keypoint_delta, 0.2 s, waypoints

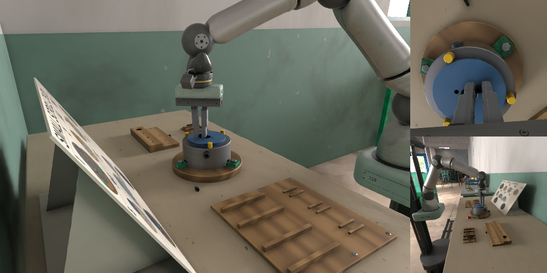R -17 245 701, 0 100 0, -98 0 18, 9. Camera 348, -1 35 94, 100 2 0

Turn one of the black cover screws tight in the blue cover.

R500500500487499492512499507
